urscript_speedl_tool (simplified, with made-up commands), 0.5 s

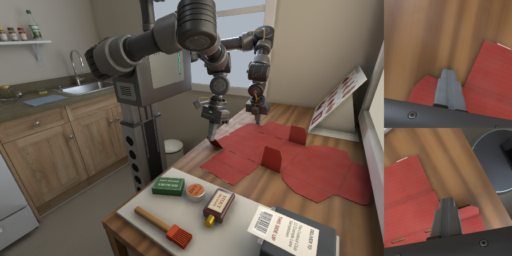R 58 359 684, -18 97 -14, -59 0 81, 0. L 336 417 950, 19 96 23, 79 -1 -61, 0. Base. Camera 431, -2 42 91, 100 5 0

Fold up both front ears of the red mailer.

right: speedl(in_tool([-0.159, 0.018, 0.011, 0.03, -0.37, -0.25]), a=5)
right: rq_move(254)
left: speedl(in_tool([0.000, 0.000, 0.000, 0.00, 0.00, 0.00]), a=5)
left: rq_move(255)
set_base([0.000, 0.000, 0.000])
